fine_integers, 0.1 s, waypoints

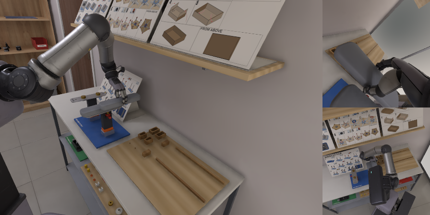R 391 -340 230, 0 -1 -100, -69 -72 0, 51, tips 12 8 105, 20 71 105, 5 71 105, -9 36 47. Base. Camera -434 -631 655, 88 9 -47, 13 -99 5
39105,-34037,22958,29080,-11677,119,5127,1195,755,10457,1962,7135,10544,519,7149,10495,-894,3605,4701,0,0,0

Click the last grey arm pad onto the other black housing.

43048,-25466,23958,29346,-11277,-35,3710,1698,5434,8782,1785,4564,10048,450,4570,9700,-892,3613,4704,41,38,-2
